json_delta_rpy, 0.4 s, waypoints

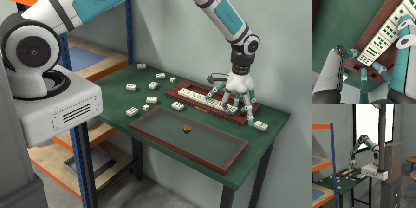R 665 -216 31, 1 -1 -100, 97 -23 1, 48, tips 0 -32 146, 107 -35 134, 19 26 146, -18 25 146, -106 -35 134. Base. Camera -209 -632 612, 63 58 -52, 68 -73 1

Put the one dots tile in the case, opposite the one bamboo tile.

{"arm": {"position": {"x": 7.8, "y": 21.0, "z": 30.0}, "grip": 0.29, "thumb": {"thumb_x": 0.0, "thumb_y": 1.1, "thumb_z": 1.1}, "index": {"index_x": 6.0, "index_y": -2.0, "index_z": -5.0}, "middle": {"middle_x": -1.4, "middle_y": -2.0, "middle_z": 0.1}, "ring": {"ring_x": 0.7, "ring_y": -1.5, "ring_z": 1.0}, "little": {"little_x": -6.0, "little_y": -2.0, "little_z": -5.0}}, "base": {"forward": 0.2, "left": 0.2, "turn_left": 0.0}}
